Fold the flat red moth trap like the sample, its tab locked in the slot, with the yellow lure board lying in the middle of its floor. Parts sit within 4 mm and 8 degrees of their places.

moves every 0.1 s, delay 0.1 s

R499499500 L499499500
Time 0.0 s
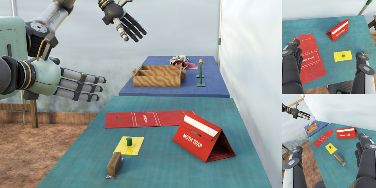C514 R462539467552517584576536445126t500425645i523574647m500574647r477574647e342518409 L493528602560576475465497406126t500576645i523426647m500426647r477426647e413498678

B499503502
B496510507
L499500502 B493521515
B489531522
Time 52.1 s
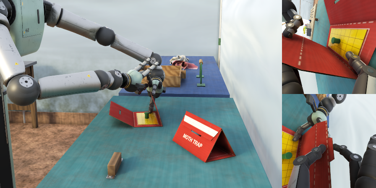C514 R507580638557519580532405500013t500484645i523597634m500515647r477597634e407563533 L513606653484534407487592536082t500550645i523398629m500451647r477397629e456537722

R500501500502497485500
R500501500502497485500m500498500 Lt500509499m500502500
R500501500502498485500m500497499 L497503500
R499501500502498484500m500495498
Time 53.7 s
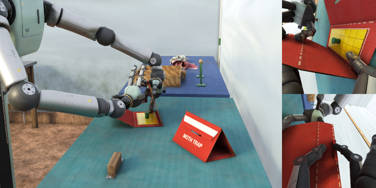C514 R506586638552486584479402496018t500482646i523597634m500519648r477597634e405570541 L513606653483533407487592536082t500551644i523397629m500451647r477397629e456537722

R502500501500500509500t500495500m500493498 Lt500508500
R502499501500500504500t500503499m500489496
Rt500506498m500489496
R500500500499500502500t500506499
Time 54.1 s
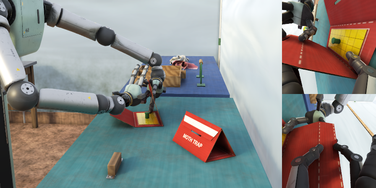C514 R507587638553491584489401497021t500478646i523598633m500517648r477598633e404569539 L513606653483533407486592536082t500551645i523397629m500451647r477397629e456537722

R495500500499500506500m500492497 Lt500507499i500501501
R490500499500501509500t500503500e495497492
R486501499
R484502499500500501500 Lm500502499
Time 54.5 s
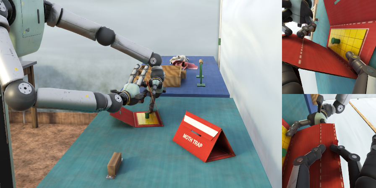C514 R504587638554496584496400497007t500483645i523598633m500508644r477598633e403568537 L513606653483534407487592536081t500550645i523398629m500451647r477397629e456537722

R484501500500500502500
R485499499500500505500
R490498500500500505500
Lm500500501
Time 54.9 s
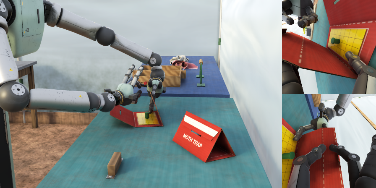C514 R498588638554498584501400497006t500484645i523598633m500508644r477598633e398568534 L513606653484534407487592536080t500550645i523398630m500452646r477397629e456537722

hold
Lt500509500
Lm500499500
R497499499t500499500i500505496m500507503r500505496
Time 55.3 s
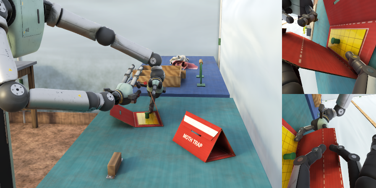C514 R498587638554499584502400497006t500484645i523598633m500508644r477598633e398568533 L513606653484534407487592536080t500550645i523398630m500452647r477397629e456537722

R487498498499501502500t500496500m500511503
R475496497499502505500t500492500m500514502 L497503499
R463493495499504508500t500490500m500513501
R455492492498505511500t500488500m500512500 Lt500510499
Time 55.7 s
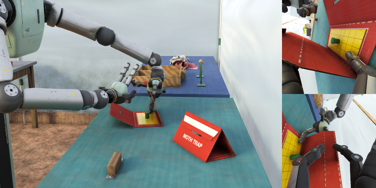C514 R490586637556503583507400498021t500479645i523603629m500519647r477603629e394568530 L513606653484534407487592536080t500549645i523398630m500451646r477397629e456537722

R450494488497506514500t500488500m500512500
R448498486498507515500t500487500m500512500e466484473 Lt500511499
R453507486498507514500t500488500m500511500e470486478
R465517488498506512500e475492488
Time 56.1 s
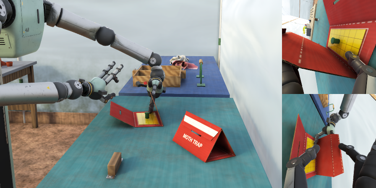C514 R469585632562518577528404500048t500466645i523603629m500533647r477603629e378563519 L513606653484534407487592536080t500549645i523398630m500451646r477397629e456537722

R480525492499504507500e483499497
R491529495
R499526498 Lt500511498
R502519500
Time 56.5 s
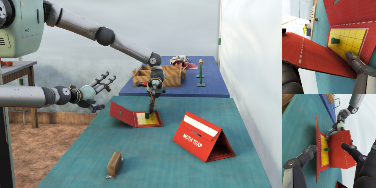C514 R461596629563525573536407500060t500460645i523603629m500538647r477603629e370562517 L513606653484534407487592536081t500550645i523398630m500451646r477397629e456537722

R502510500
Lt500512499
Lm500500501
hold
hold
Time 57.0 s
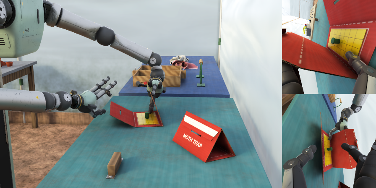C514 R462600629563525573536407500060t500460645i523603629m500538647r477603629e370564518 L513606653484534407487592536081t500550645i523398630m500451647r477397629e456537722

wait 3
Lm500500499
R500500500
hold
R500499500
R504501500500499500500
R512505500
R520503500500499500500
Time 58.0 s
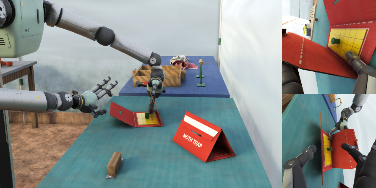C514 R464600629563524574536407500060t500460645i523603629m500538647r477603629e371564519 L513606653484534407487592536082t500550645i523398630m500451646r477397629e456537722

R525496501
R528486502
R527477502
R528473501 Lm500501500
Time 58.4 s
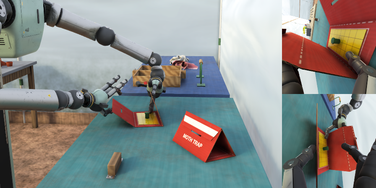C514 R475598629562524574536407501061t500460645i523603629m500538647r477603629e378565521 L513606653484534407487592536082t500550645i523398630m500451646r477397629e456537722

R529475502 Lt500511499
R531480502t500501499
R530487502
R527491501500500502500
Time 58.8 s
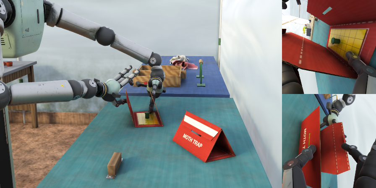C514 R488588630562525574536407501061t500459645i523603629m500538647r477603629e387564523 L513606653484534407487592536082t500550645i523398630m500451646r477397629e456537722

R522492501500500506500
R519493501499500507500t500502500
R517495501e520494504
R517498501500500499500
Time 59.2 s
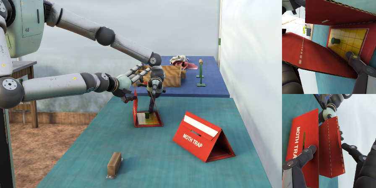C514 R497586630560529574542409501061t500459645i523603629m500538647r477603629e397563526 L513606653484534407487592536082t500550645i523398630m500451646r477397629e456537722

R517503501500500495500
R515508501500500494500
R512511501500501495500
R506513500500502494500 Lm500501501
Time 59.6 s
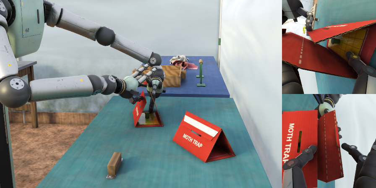C514 R505587631562526574537407501059t500461645i523603629m500538647r477603629e401563529 L513606653484534407487592536082t500550645i523398630m500451646r477397629e456537722

R499511500499504492500
R494509500499505489500
R491507500499506487500 Lm500501500
R490508500499508487500t500499501
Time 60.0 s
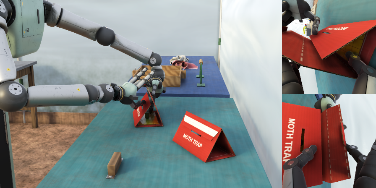C514 R505592631569518570525403500059t500461645i523603629m500539647r477603629e398568532 L513606653484534407487592536081t500550645i523398630m500451647r477397629e456537722

R489508501500509487500 Lm500500499
R489508502500511489500t500498500m500500499
R490508501499513491500t500498500 Lm500499500
R489510502499514494500t500497500 Lm500499500
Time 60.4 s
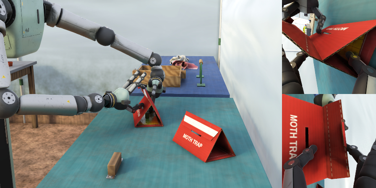C514 R501594631579507561509400499060t500462645i523603629m500539647r477603629e389574537 L513606653484534407487592536080t500550645i523398630m500452647r477397629e456537722

R490511502499514497500
R490513501499511501500m500498500
R490515500499505506500m500497500
R492516500500500511500t500494500m500496500 L498503500
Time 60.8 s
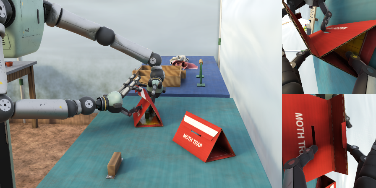C514 R497599631590504544505400500060t500464645i523603629m500542646r477603629e381581546 L513606653484534407488592536081t500550645i523398630m500451647r477397629e456537722

R497512499500497514500
R500509499500496515500t500493501m500494500e511491487
R502506499500496516500m500493500e514490487
R501503499499497516500t500502500m500494500e514491488
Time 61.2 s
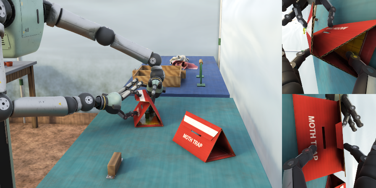C514 R495604631585522548525403500064t500460645i523603629m500542646r477603629e381579543 L513606653484534407488592536082t500550645i523398630m500451647r477397629e456537722

R500499499499498516500t500509499i500497502m500488499r500497502
R499498499500498516500t500508499i500496504m500492499r500496504
R499496499500498516500t500498500i500501499m500499500r500501499
R498497499499498516500
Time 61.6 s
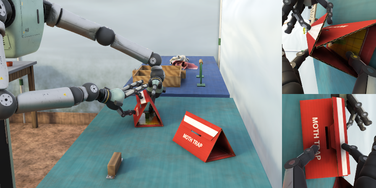C514 R495603631577540550546411501054t500466644i523600632m500538646r477600632e386576538 L513606653484534407487592536081t500550645i523398630m500451647r477397629e456537722

R498497499499499514500
R499498499500499510500
hold
Rm500497501
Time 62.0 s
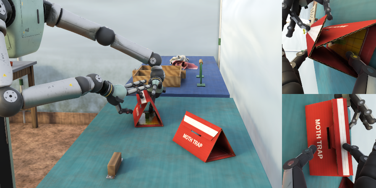C514 R494602631568552551559420502062t500460645i523602629m500541646r477602629e392573537 L513606653484534407487592536081t500550645i523398630m500451647r477397629e456537722

hold
Rm500496501
R500503500499500502500m500495500 L495504499502501497500
R500505500499500504500 L492504497505503491500t500510500
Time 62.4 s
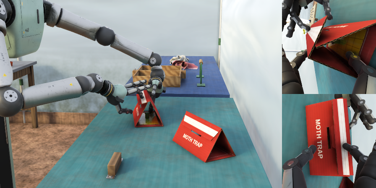C514 R494602631568552551560420503063t500460645i523603629m500541647r477603629e392573537 L513606653484534408488592536081t500550645i523398630m500451647r477397629e456537722

R500506500500500504500m500494500 L491503497505503489500
R499506500500500503500m500494500 L493503498503502493500
R499505500m500494500 L495503499502501497500t500511499
R499503500500500502500 L496503499501501498500
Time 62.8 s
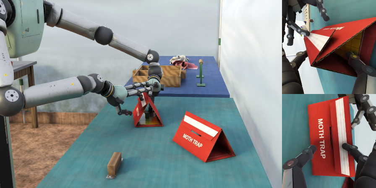C514 R493605631566555551563422503061t500460645i523603629m500539647r477603629e393573537 L511606652486542410501591542081t500550645i523398630m500451647r477397629e453537729

R500502500500500502500
hold
R501501500500500502500
hold
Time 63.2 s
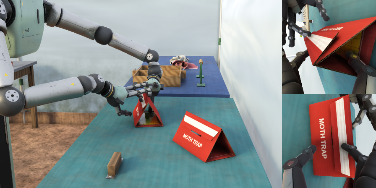C514 R493605631565556551564423503059t500460645i523603629m500537647r477603629e393573537 L511606652486542411503591542081t500550645i523398630m500451647r477397629e453537730

Lt500511498
R500501500m500498499 L496504500500501500500
R501502500500500501500
R501502500500500502500m500499499 L497503500501500500500
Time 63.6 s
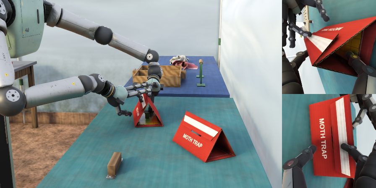C514 R493606631565557551565424503058t500460645i523603629m500536646r477603629e394573538 L511606652485542411504591542081t500550645i523398630m500451647r477397629e453536730

hold
R501501499499500502500m500501501 L497503500
hold
R502502499500500501500
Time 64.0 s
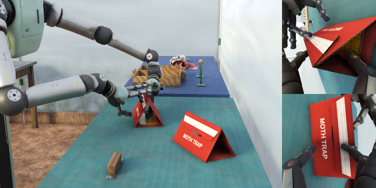C514 R494606631563558551566425503058t500460645i523603629m500536646r477603629e395573538 L511606652486543411505590543082t500550645i523398630m500451647r477397629e453536731

Rm500502501 Lt500510499
Rm500502501
R500501500m500502501
R498500500
R496498500m500502501
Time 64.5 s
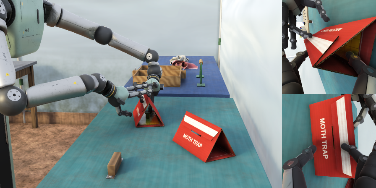C514 R494606631563558551566425503059t500460645i523603629m500537646r477603629e395573538 L511606652486543411505590543082t500550645i523398630m500451647r477397629e453536731

R493495500
R493495500
R495497500m500499500
hold
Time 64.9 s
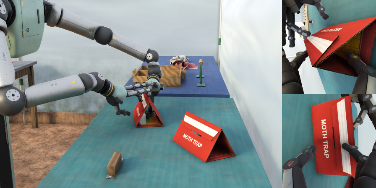C514 R492605631563559551567426503061t500460645i523603629m500539647r477603629e394573537 L511606652486543411504590543082t500550645i523398630m500451647r477397629e453536731

hold
hold
R496495499t500496500m500503499 L497493500t500514499m500496500
R492489498t500493500m500507499 L496484501t500519499m500493500
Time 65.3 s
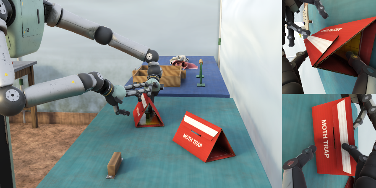C514 R491605631563559551567426503061t500460645i523603629m500539647r477603629e394573537 L511606652486543411504590543082t500551645i523398630m500451647r477397629e453536731

R489485497t500490500m500510500 L496482502t500521498m500490500
R487482495t500488500m500512500e499493489 L495485504t500507500m500492500
R486480492t500487500m500512500 L495490508t500498501
R486477488t500487500m500512500 L494493514t500493501
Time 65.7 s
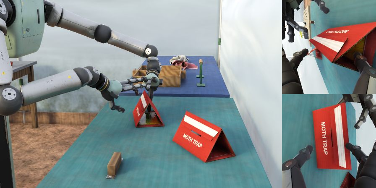C514 R487598629563559551567426503082t500450645i523603629m500549647r477603629e393571534 L509600653486543411504590543110t500569644i523398630m500441647r477397629e451535736

R486475485t500489500m500509500 L494495522
R486473483 L494495530m500499500
R488475483 L494493536
R490477483t500499500 L493490540
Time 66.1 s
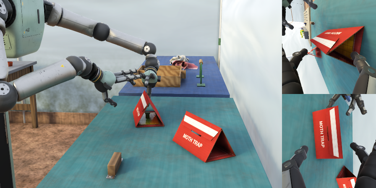C514 R482589623563559551567426503102t500439645i523603629m500559647r477603629e391566527 L508598662486543411504590543105t500563645i523398630m500440647r477397629e448533742

R491480484 L491483541
R492481484 L489476541
R493483485 L487469536t500499500
R494485487 L486465530
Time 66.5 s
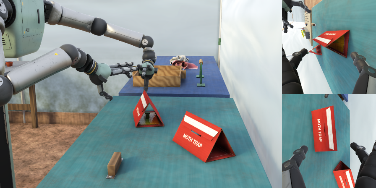C514 R478579615563559551567426503104t500438645i523603629m500560647r477603629e391560520 L504590682486543411504590543105t500563645i523398630m500440647r477397629e443526752

R495488489 L487466521
R496489489 L487469516
R497491491 L489475510
R497492493 L491481506
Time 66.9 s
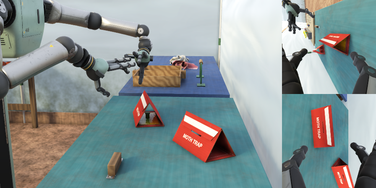C514 R476574611563559551567426503104t500438645i523603629m500560647r477603629e390555515 L499576692486543411504590543104t500562645i523398630m500440647r477397629e436519762

R498496496 L495490502
L497496500
hold
hold
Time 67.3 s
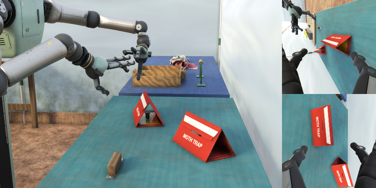C514 R476572610563559551567426503104t500438645i523603629m500560647r477603629e390553513 L497573693485543411504590543104t500562645i523398630m500440647r477397629e433517764

L499499499
hold
R498499499
hold
hold
R498500499
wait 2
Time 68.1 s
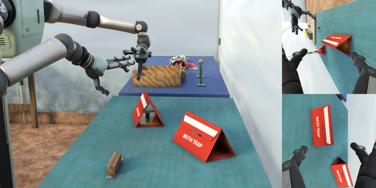C514 R475572609563559551567426503104t500438645i523603629m500560647r477603629e390553513 L497573693485543411504590543104t500562645i523398630m500440647r477397629e433517764

hold
hold
hold
hold
